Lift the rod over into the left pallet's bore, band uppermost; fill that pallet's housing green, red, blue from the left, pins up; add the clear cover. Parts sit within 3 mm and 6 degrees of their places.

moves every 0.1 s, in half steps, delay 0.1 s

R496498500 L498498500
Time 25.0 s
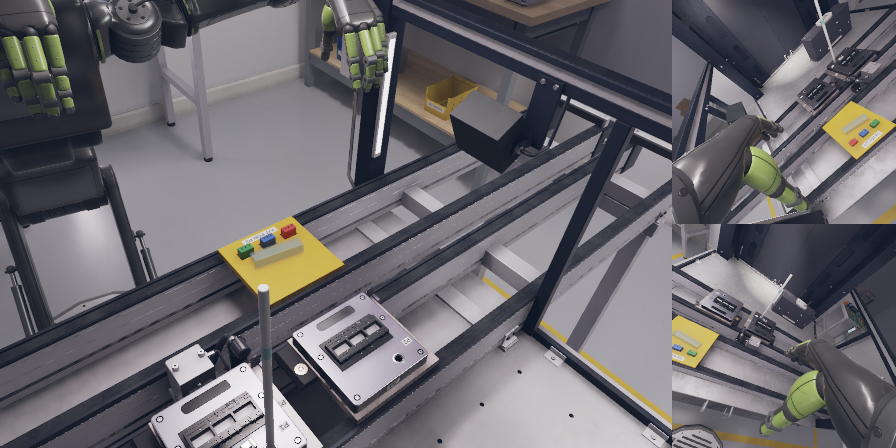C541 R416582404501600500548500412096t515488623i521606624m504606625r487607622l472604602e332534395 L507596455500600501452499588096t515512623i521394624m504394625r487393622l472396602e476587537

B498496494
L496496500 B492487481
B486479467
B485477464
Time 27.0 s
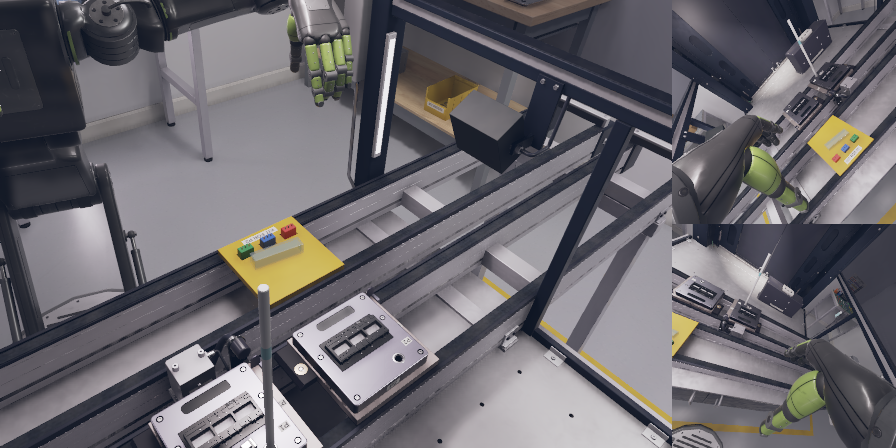C541 R397582400501600500540500408096t515488623i521606624m504606625r487607622l472604602e313534399 L493596441500600501460499592081t515512623i517394624m504438611r486432617l473419609e471587526

L498498500i498500500m502518467r504529453l505542454
Lm501504486
Lm500502493l501500481
Lm500501495r500500495l501499493
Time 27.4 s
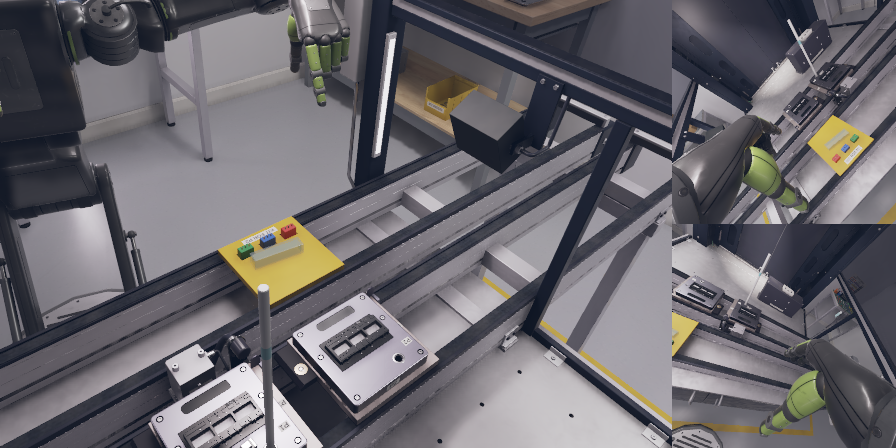C541 R398582400501600500540500408096t515488623i521606624m504606625r487607622l472604602e313534399 L494596441499600501460499592072t515512623i515395624m506456578r490461571l478461564e471587526

L496498494498498502500t500490501i500510501r500499496
L498502478496496504500t500488501i500511501
L501508458490490508500t500486501i500514501
L503514432484484514500t500488500i500513500
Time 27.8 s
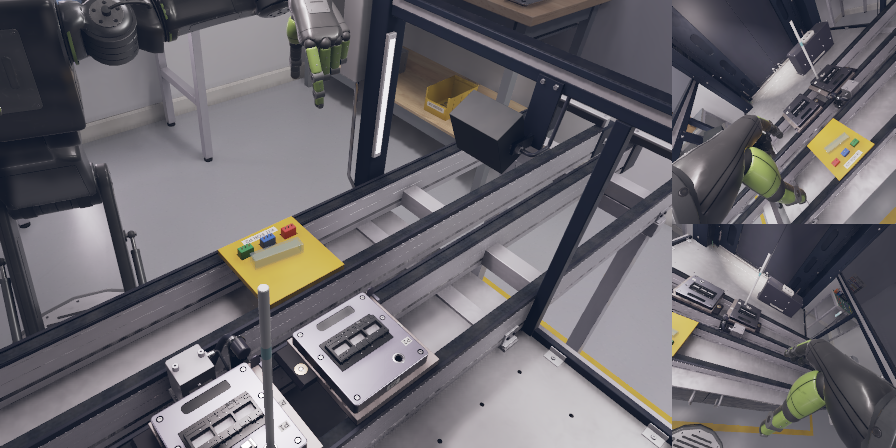C541 R398582400501600500540500408096t515488623i521606624m504606625r487607622l472604602e313534399 L493597437496600497457501590053t515500624i515407625m506457574r490460567l479461560e473589523

L504518416482482518500t500487500i500513500
L504520410480480520500t500488500i500512500
L502520412480480520500t500488500i500512500
L502520412480480520500t500490500i500512500
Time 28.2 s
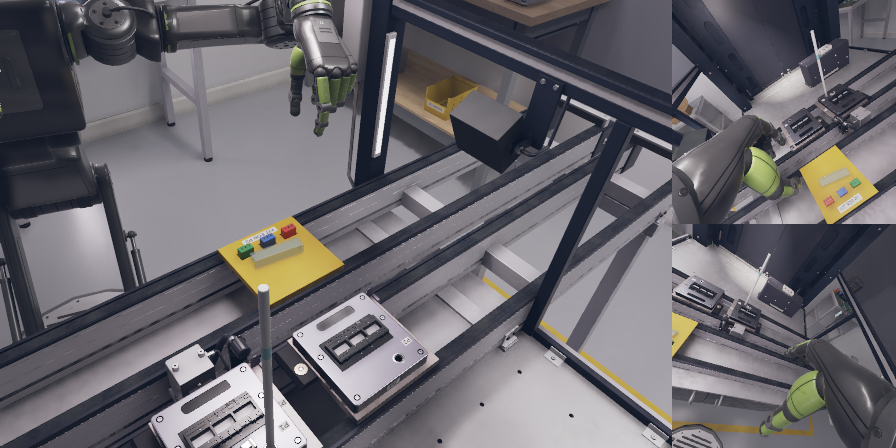C541 R398582400501600500540500408096t515488623i521606624m504606625r487607622l472604602e313534399 L494601420485597483445506583033t515487624i515421625m506457574r490460566l479461560e478598511

L502520414478480518500t500491500i500512500
L502520414478480518500t500491500i500505500
L502520414480478518500t500492500i500504500
L502520412480478520500t500497499i500505499r500500499
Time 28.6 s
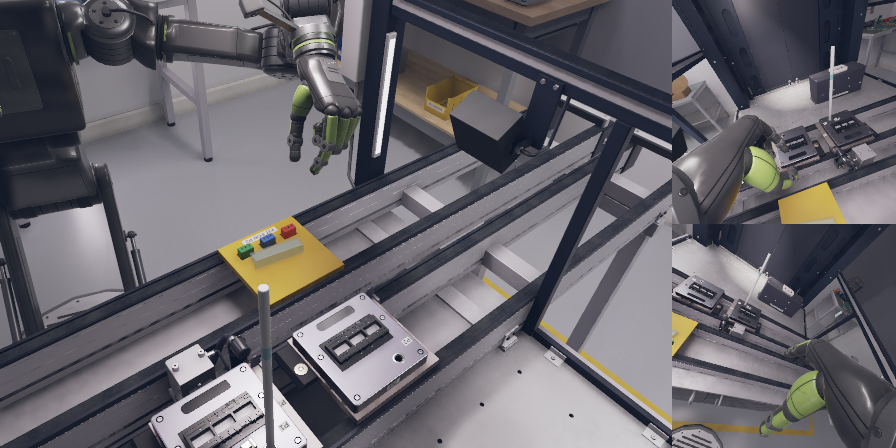C541 R398582400501600500540500408096t515488623i521606624m504606625r487607622l472604602e313534399 L495606400475590465432509573015t515475625i516433625m506457574r490460566l479461560e480608498

L502522412478480520500t500498500i500502500e497530448
L500522414478480518500t500497499i500502499
L500520414478478518500t500499500i500499500
L500520414478478518500t500498500i500503500
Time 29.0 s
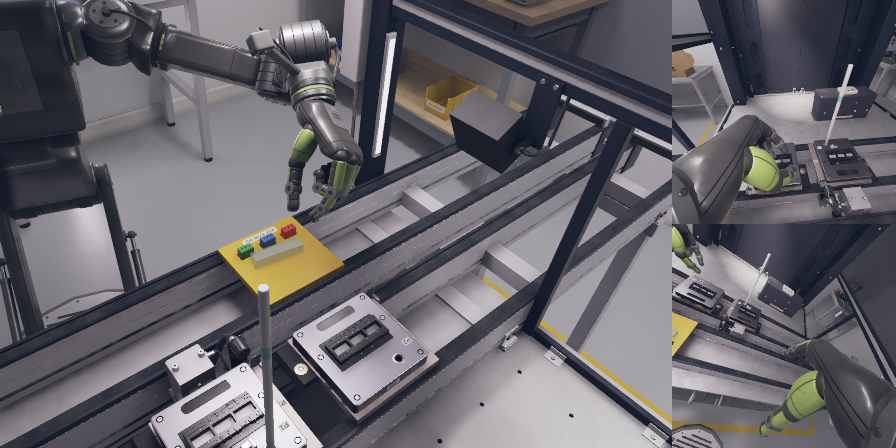C541 R398582400501600500540500408096t515488623i521606624m504606625r487607622l472604602e313534399 L495611379469580448421509560009t515471624i516436625m506457574r490460566l479461559e479615485

L502522414480480518500t500495499i500507499m500500498r500499498l500500498
L502524414480480520500t499500500i499499500m500499500r500500501l500501500
L498524412480480518500m500500501r500500501l500500501
L494524408480480516500t500503501l500500501
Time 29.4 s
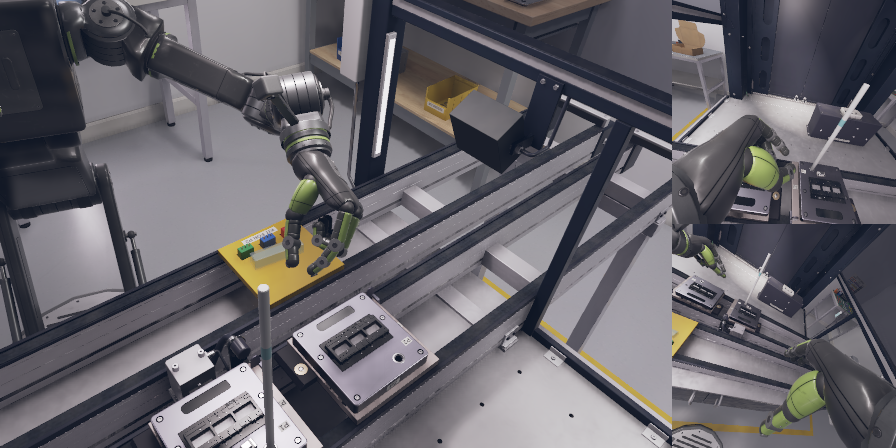C541 R398582400501600500540500408096t515488623i521606624m504606625r487607622l472604602e313534399 L496616359468566432412505546006t515469624i515438625m506456573r490460566l479461559e475623471

L490524410484482514500
L484524418490488510500
L481520434494494504500
L483512456
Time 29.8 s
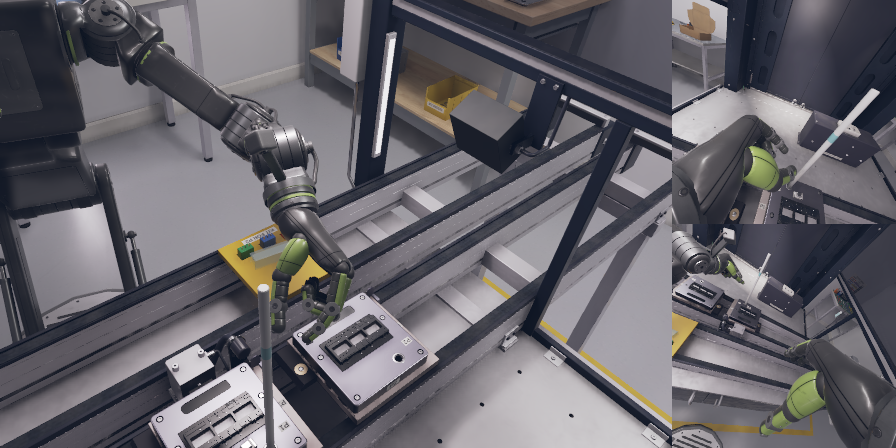C541 R398582400501600500540500408096t515488623i521606624m504606625r487607622l472604602e313534399 L493621340469555423407500537010t515471624i515436625m506457575r490460566l479461560e468628455

L488504478
L494500494
L498498500
hold
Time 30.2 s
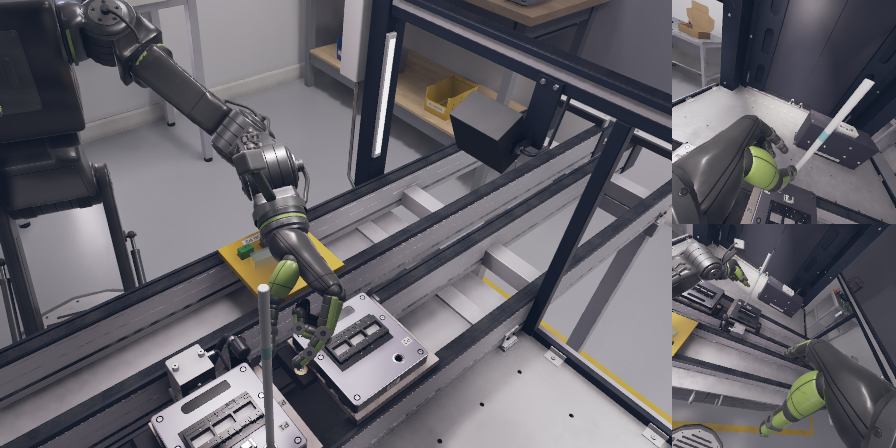C541 R398582400501600500540500408096t515488623i521606624m504606625r487607622l472604602e314534399 L492623335470555422407501537010t515471624i515436625m506457575r490460566l479461560e465628450

hold
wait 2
L496494504
L494494504
hold
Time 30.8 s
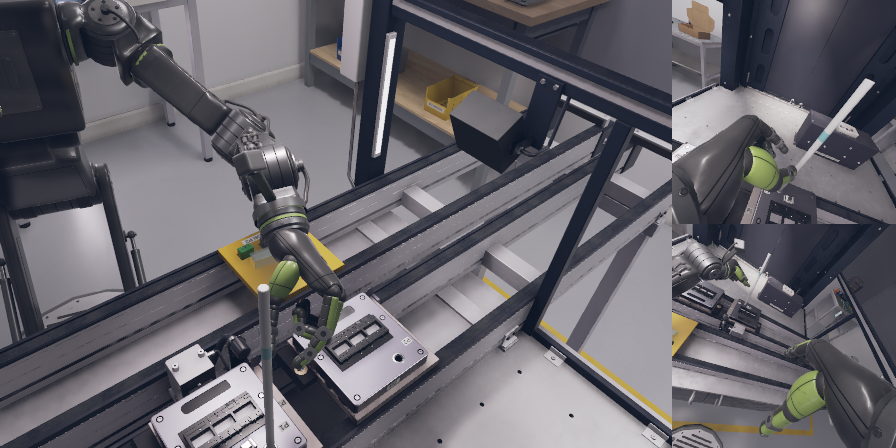C541 R398582400501600500540500408096t515488623i521606624m504606625r487607622l472604602e313534399 L492623335470555422407501537010t515471624i515436625m506457575r490460566l479461560e465628450

hold
hold
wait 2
L494496490
L488494480500498500500
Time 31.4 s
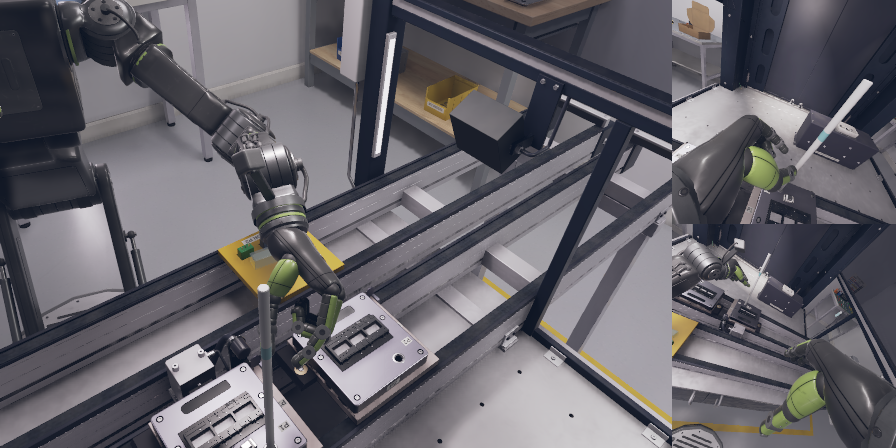C541 R398582400501600500540500408096t515488623i521606624m504606625r487607622l472604602e313534399 L491623335470555422407501536010t515471624i515436625m506457575r490460566l479461560e465628450

L485494470
L485494468
L487496472
L490496482t500494500i500503501
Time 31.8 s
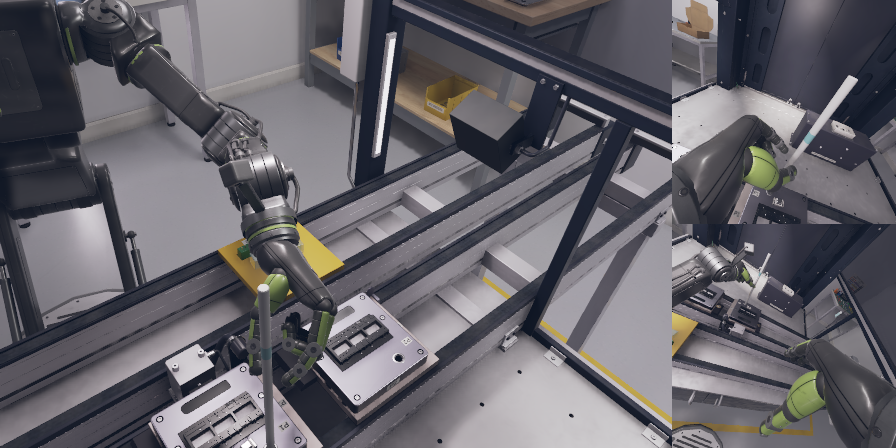C541 R398582400501600500540500408096t515488623i521606624m504606625r487607622l472604602e313534399 L489622328471555422407501536010t515471624i515436625m506457575r490460566l479461560e462626444

L494496492
L496496496t500494500i501505500
Lt500495500i501507500
Lt500495500i501507500
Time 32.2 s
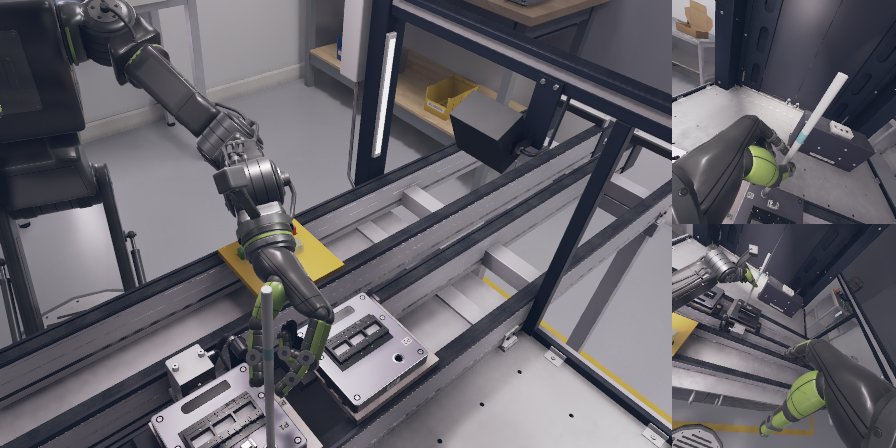C541 R398582400501600500540500408096t515488623i521606624m504606625r487607622l472604602e314534399 L488622326471555422407501536002t515465625i516440626m506457575r490460566l479461560e461625442

Lt500495500i501506500
Lt500496498i501505498m500500499r500500499
L496498502t500494497i501507497m500500497r500500497l500500498
L496496502
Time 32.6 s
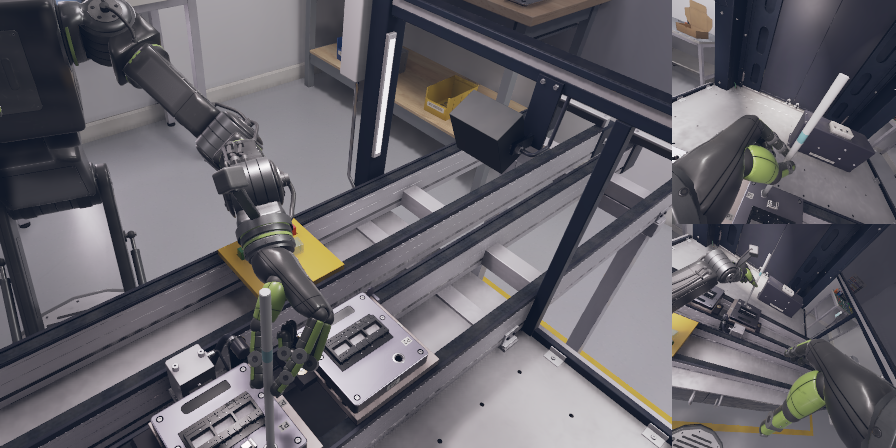C541 R398582400501600500540500408096t515488623i521606624m504606625r487607622l472604602e314534399 L488622326471555422407501536000t515464625i516443626m506457574r490460566l479461559e461625441

L496484502m500500497r500500497l501500497
L498470502i501505498m500500497r500500497
L496458502m500500497r500500497l501499498
L496456502
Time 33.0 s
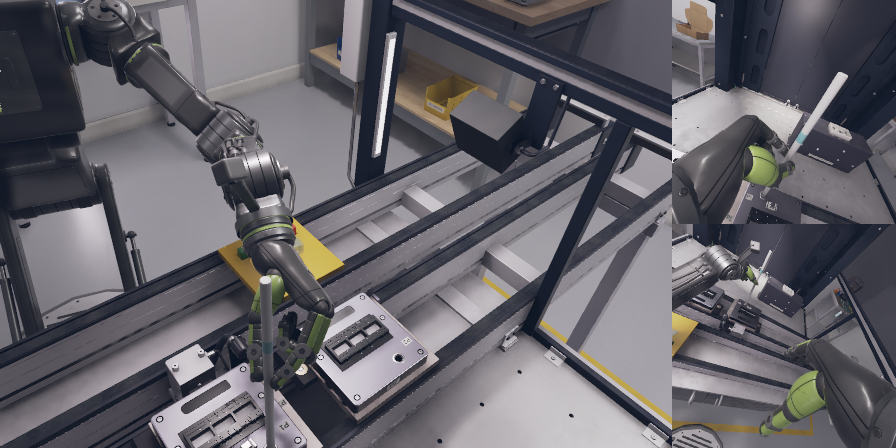C541 R398582400501600500540500408096t515488623i521606624m504606625r487607622l472604602e314534399 L488618326471555422407501536000t515464624i516443626m506456570r490460562l479461556e461624441

L496460502m500500497r500499498l500499498
L496470502
L496484502
hold
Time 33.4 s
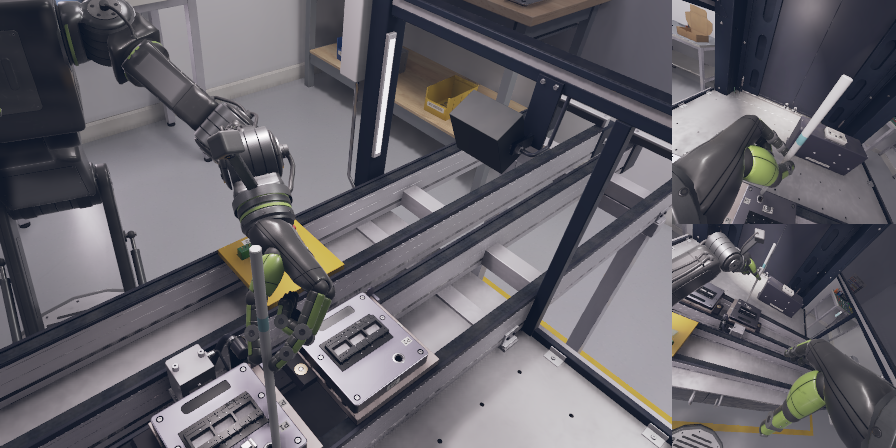C541 R398582400501600500540500408096t515488623i521606624m504606625r487607622l472604602e313534399 L488611326471555422407501536000t515464624i516443625m506456567r490459560l479459554e461620439

hold
L508486510t502494499r500499499
L522476522e516484512
L545478543e527486531
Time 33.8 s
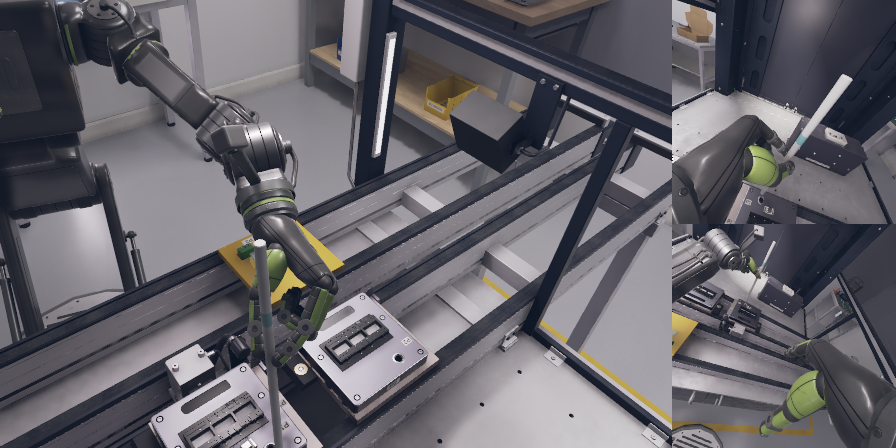C541 R398582400501600500540500408096t515488623i521606624m504606625r487607622l472604602e314534399 L490610327471555422407501536000t515464624i516443625m506456567r490459559l479459554e461619440

L563486561
L572492572
L572494572
L573496570
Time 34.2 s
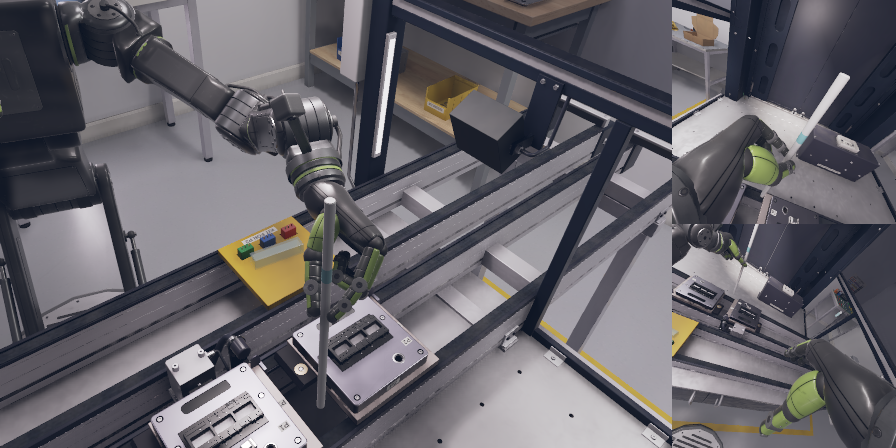C541 R398582400501600500540500408096t515488623i521606624m504606625r487607622l472604602e314534399 L504608340471555422406501535000t516463625i516443625m506456567r490458559l479459554e468618448

L571496570
L571496570
L567496565
L555502553
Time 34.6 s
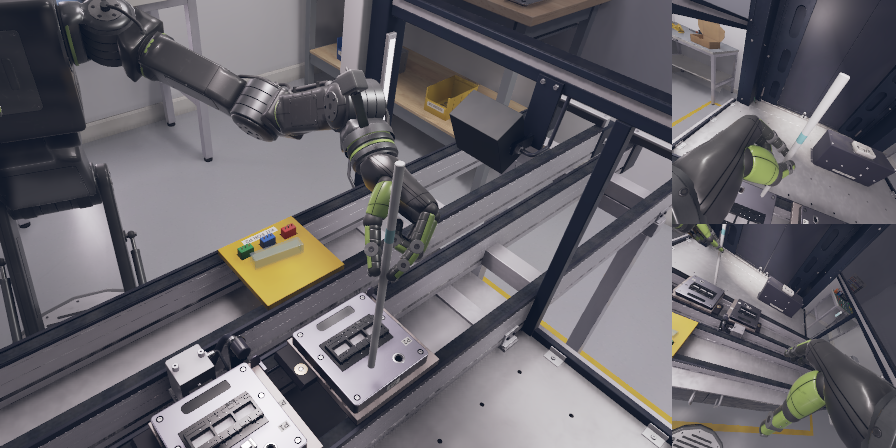C541 R398582400501600500540500408096t515488623i521606624m504606625r487607622l472604602e313534399 L520608355471555422407501536000t516463625i516443625m506456567r490458559l479459554e473617458

L537508537
L520512518
L506512508
L498506502
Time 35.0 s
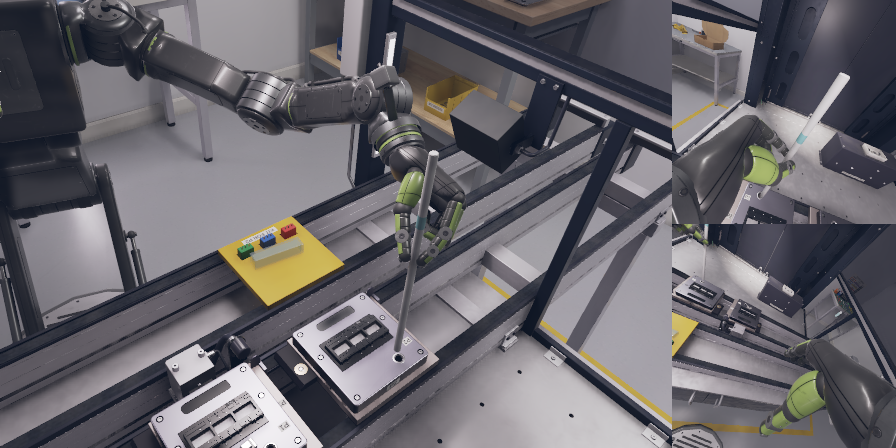C541 R398582400501600500540500408096t515488623i521606624m504606625r487607622l472604602e313534399 L528610362471555422407501536000t516463625i516443625m506456567r490458559l479459554e475616461

hold
hold
hold
hold
hold
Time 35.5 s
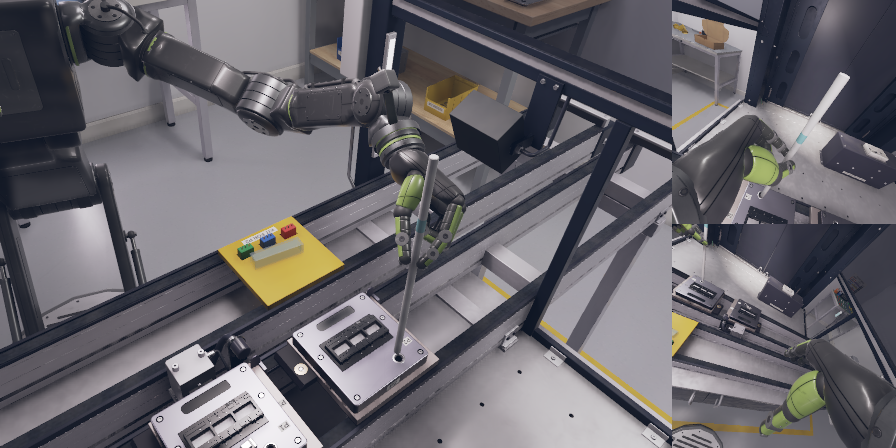C541 R398582400501600500540500408096t515488623i521606624m504606625r487607622l472604602e313534399 L528611362471555422407501536000t516463625i516443625m506456567r490458559l479459554e475617462

L500498500
L502502500
L502506500
L500508502
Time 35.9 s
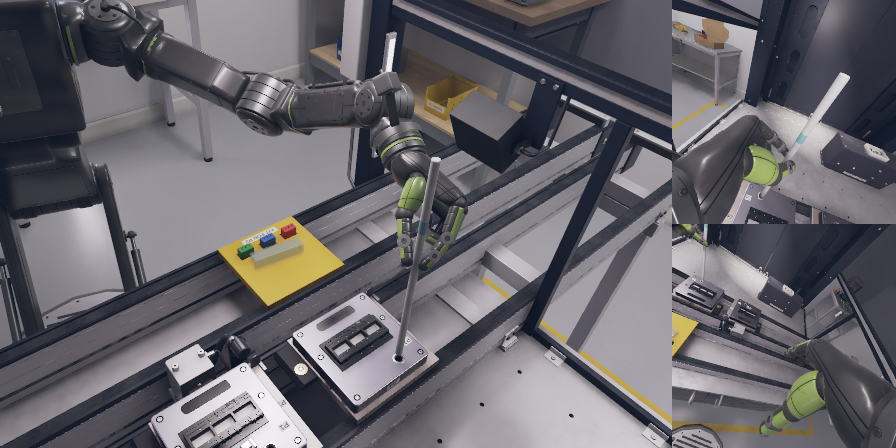C541 R398582400501600500540500408096t515488623i521606624m504606625r487607622l472604602e313534399 L529612361471555422407501536000t516463625i516443625m506456567r490458559l479459554e474616461

L498508502
L496508502
L496508502
L496506502
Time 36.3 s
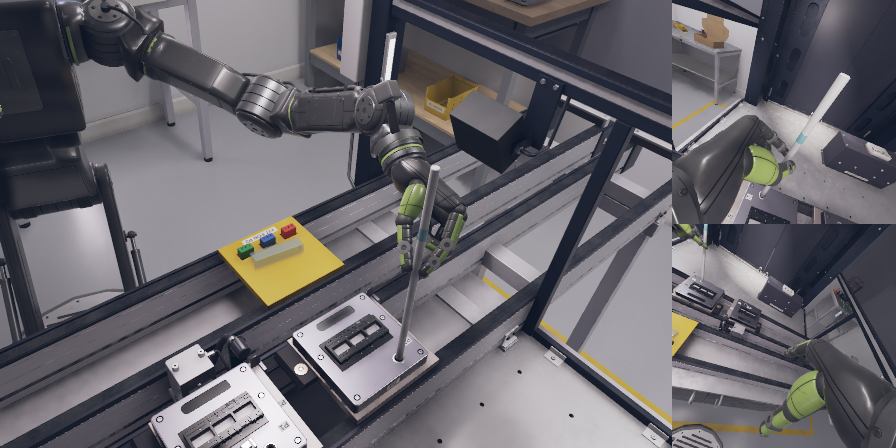C541 R398582400501600500540500408096t515488623i521606624m504606625r487607622l472604602e313534399 L529614361471555422407500536000t516463625i516443625m506456567r490458559l479459554e474618462

L496502502
hold
hold
hold
L500502498500500502500
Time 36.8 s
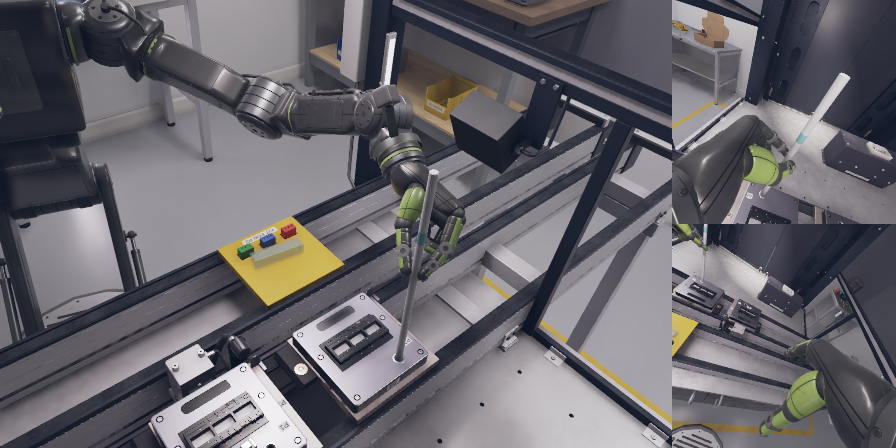C541 R398582400501600500540500408096t515488623i521606624m504606625r487607622l472604602e313534399 L529615361471555422407501536000t516463625i516443625m506456567r490458559l479459554e474618462

L502506494502500504500
L502510494
L500512498502500500500
L496516500
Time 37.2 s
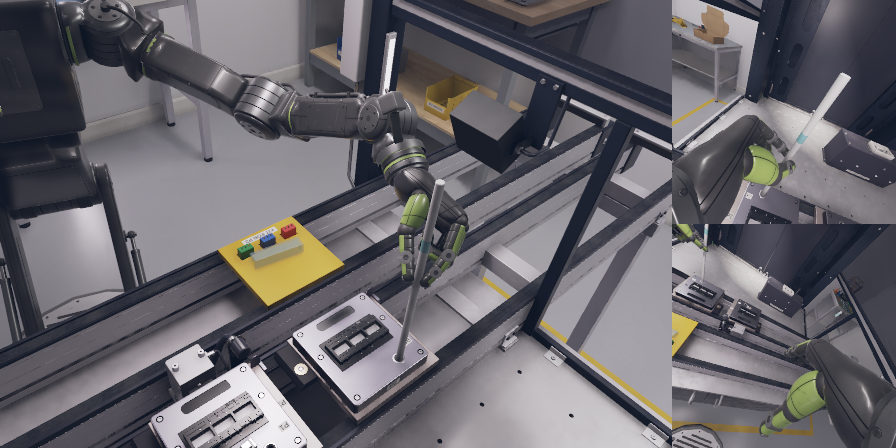C541 R398582400501600500540500408096t515488623i521606624m504606625r487607622l472604602e313534399 L530618360470556423407498536000t516463625i516443625m506456567r490458559l479459554e474618460

L496516502
L496514502
L496510502
L496506502
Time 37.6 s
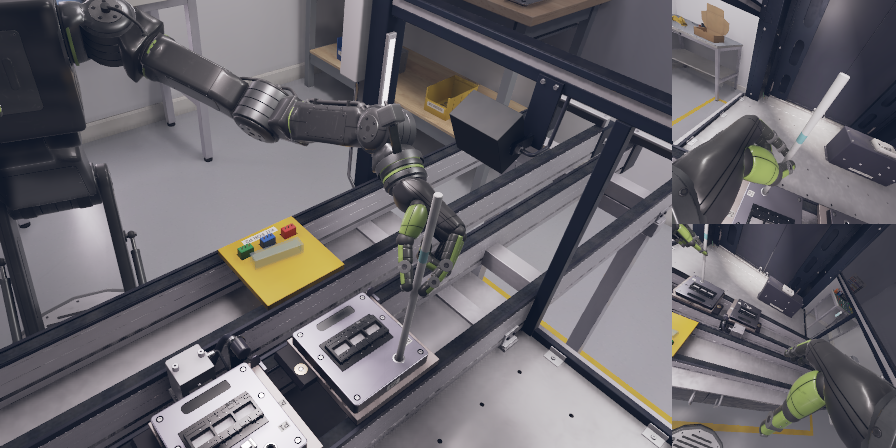C541 R398582400501600500540500408096t515488623i521606624m504606625r487607622l472604602e313534399 L530622360470556423407498536000t516463625i516443625m506456567r490458559l479459554e473619460

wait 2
Lt500497499i500502499
L498498504t499500500i500501500
L498498506t500502500i500498500
L500498508t500504500i500496500
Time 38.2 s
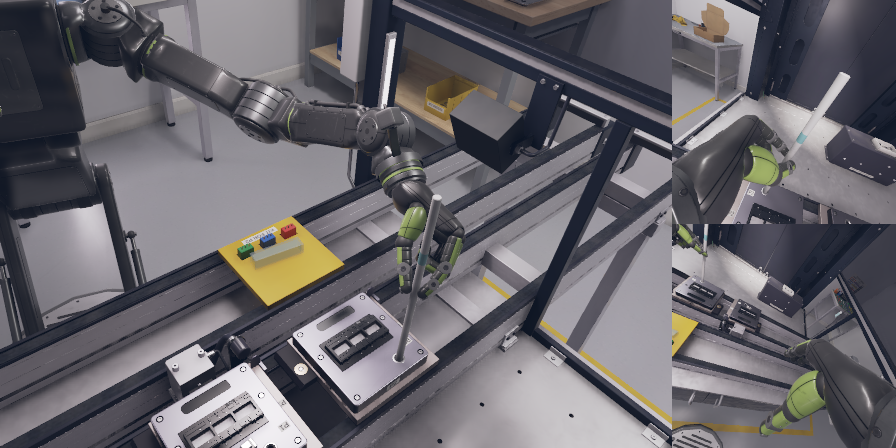C541 R398582400501600500540500408096t515488623i521606624m504606625r487607622l472604602e313534399 L530622361470556423407498536000t516464625i516442626m506456567r490458559l479459554e473620461

L504496520t500509500i499491500m500500502r500500502l500500501
L507496536t499502500i499498500l500501502e509500532
L503500558504502496500t500503500i499497500m500499504l500502503
L490506574510506492500t500501500r500500502l501502503
